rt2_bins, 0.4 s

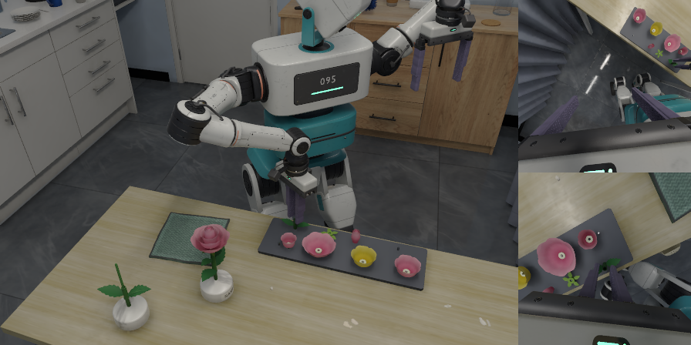R 284 -158 60, 0 0 -100, -97 -25 0, 25. L 271 272 398, 0 0 -100, 0 -100 0, 128. Base. Camera 1239 -588 994, -76 26 -59, 35 94 -4

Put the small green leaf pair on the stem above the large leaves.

0 128 128 118 128 128 128 204 128 128 128 128 128 128 0 128 128 128
